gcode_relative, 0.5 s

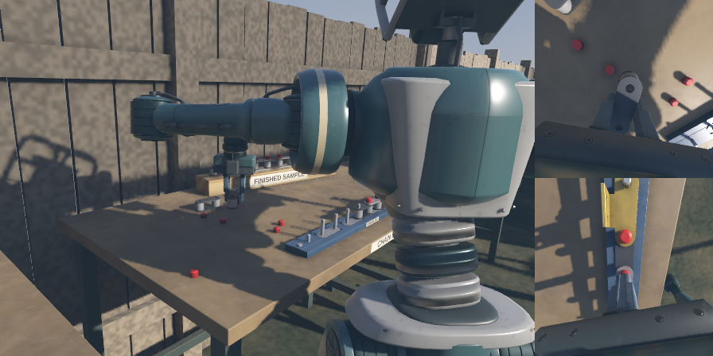R 547 -100 81, 1 -1 -100, -51 -86 1, 0. L 420 359 91, 0 1 -100, -16 -99 -1, 30. Base. Camera -619 335 417, 97 -6 -25, -6 -100 3

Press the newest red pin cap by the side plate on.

T1 G91 G1 X-1.1 Y-3.1 Z19.9
T2 G91 G1 X-3.9 Y-139.9 Z3.3 A-0.6 B0.0 C-18.3 S0.3
